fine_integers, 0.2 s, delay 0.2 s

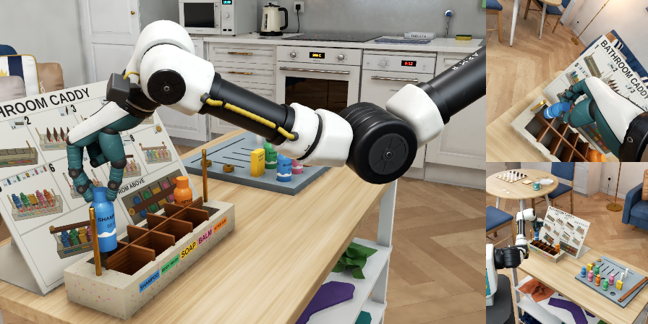R 678 -373 160, 0 -2 -100, 82 -57 1, 14, tips 15 32 125, 24 60 126, 6 60 126, -11 43 56, -22 42 51. Base. Camera 730 326 429, -34 -88 -32, -93 36 -1
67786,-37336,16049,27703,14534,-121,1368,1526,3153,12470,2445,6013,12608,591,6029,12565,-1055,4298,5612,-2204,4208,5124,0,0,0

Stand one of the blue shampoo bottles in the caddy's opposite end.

67775,-37355,11789,27740,14467,-124,0,1721,4495,12073,2243,5033,12293,576,5535,12381,-1077,4328,5603,-2147,4170,5148,-7,7,2
